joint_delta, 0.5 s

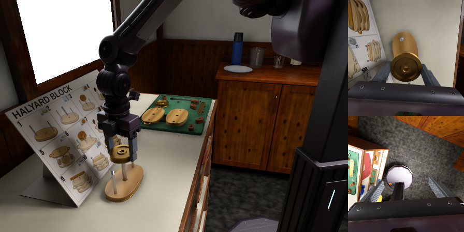R joints 137 34 -123 107 -76 35 156, 457 -165 1242, 0 0 -100, 0 -100 0, 110. L joints 64 137 -123 90 -38 19 7, -69 651 973, 0 0 -100, -63 -77 0, 70. Torso joints 878. Base. Camera -689 613 1371, 89 -16 -42, -18 -98 0

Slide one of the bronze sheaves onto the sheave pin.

L512491484492507495501490 B500500500
